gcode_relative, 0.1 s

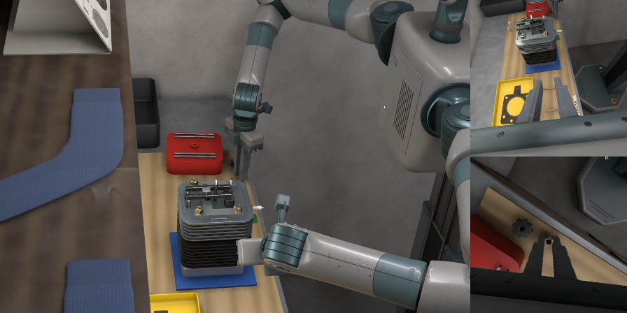R 414 -335 31, 0 0 -100, -41 91 0, 16. L 502 323 327, 0 -71 -71, -100 0 0, 24. Base. Camera 796 1455 1394, -16 -80 -58, -99 15 6

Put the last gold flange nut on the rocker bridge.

T1 G91 G1 X1.7 Y5.1 Z14.6 A0.0 B0.1 C0.5 S0.3
